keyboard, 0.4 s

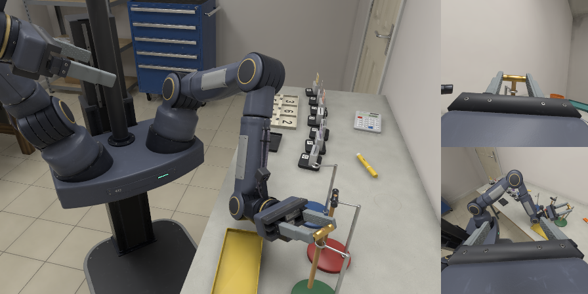R -213 183 543, 68 50 54, 58 7 -81, 110. L 176 447 427, 51 -43 -75, -83 0 -56, 49. Camera 643, 0 54 84, 100 0 0

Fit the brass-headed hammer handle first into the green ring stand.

L> f19 s1 x8
